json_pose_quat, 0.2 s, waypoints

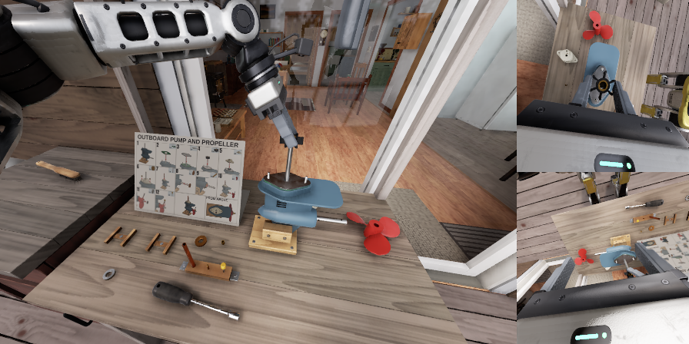R 266 -78 534, 0 0 -100, 0 100 0, 110. L 476 1 366, 0 -51 -86, -100 2 -1, 38. Base. Head 9 36. Camera 125 14 524, 79 13 -59, 16 -99 0
{"right": {"position": [0.266, -0.078, 0.534], "rotation": [0.001, 0.000, 1.000, 0.001], "gripper": 0.110}, "left": {"position": [0.476, 0.001, 0.366], "rotation": [0.185, 0.674, -0.689, 0.190], "gripper": 0.038}, "base": [0.000, 0.000, 0.000], "head": [0.163, 0.637]}

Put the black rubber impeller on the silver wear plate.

{"right": {"position": [0.268, -0.079, 0.533], "rotation": [0.000, 0.000, 1.000, 0.001]}, "left": {"position": [0.476, 0.000, 0.355], "rotation": [0.183, 0.676, -0.691, 0.181], "gripper": 0.035}, "head": [0.168, 0.626]}
